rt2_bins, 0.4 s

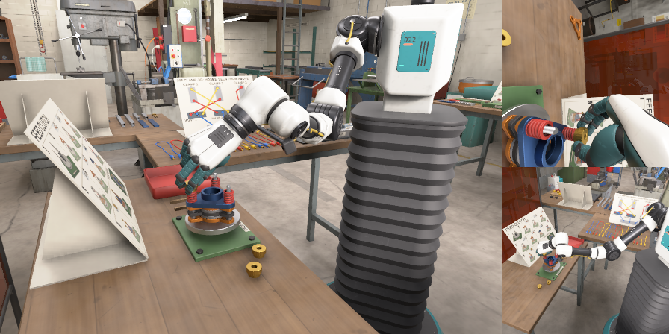R 634 -393 125, -7 -61 -79, 100 -10 -1, 18, tips 17 31 123, 24 64 126, 4 63 126, -10 43 56, -22 42 51. Base. Camera 1155 -40 373, -87 -37 -33, -40 92 1

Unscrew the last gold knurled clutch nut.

0 128 128 128 128 127 154 248 128 128 128 128 128 128 128 128 128 128 128 128 128 128 128 128 128 128
